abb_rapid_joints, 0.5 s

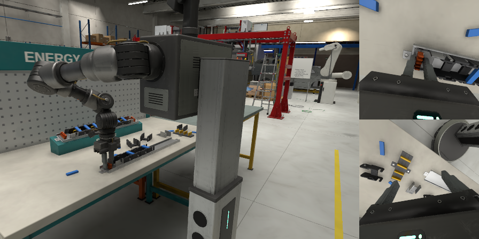R joints 85 76 -91 117 -81 3 80, 383 -456 168, -1 14 -99, -77 63 10, 110. L joints 81 22 -123 123 -63 -26 14, 344 181 24, 0 0 -100, 11 -99 0, 22. Torso joints 859. Base. Camera -505 712 476, 62 -75 -23, -76 -64 4
T_ROB_R: MoveAbsJ [84.9,76.4,-91.0,117.1,-80.7,2.9,79.9], vmax, fine, tool0;
T_ROB_R: g_MoveTo 110.0;
T_ROB_L: MoveAbsJ [81.1,22.2,-123.0,123.4,-62.7,-26.2,13.6], vmax, fine, tool0;
T_ROB_L: g_MoveTo 22.4;
Set_torso [858.5];
Set_base [0.0,0.0,0.0];

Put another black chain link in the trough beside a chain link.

T_ROB_R: MoveAbsJ [96.2,69.6,-104.0,116.8,-81.8,-1.4,74.4], vmax, fine, tool0;
T_ROB_L: MoveAbsJ [81.4,22.3,-122.7,123.9,-63.1,-26.0,14.0], vmax, fine, tool0;
Set_torso [855.9];
Set_base [0.1,0.0,0.0];
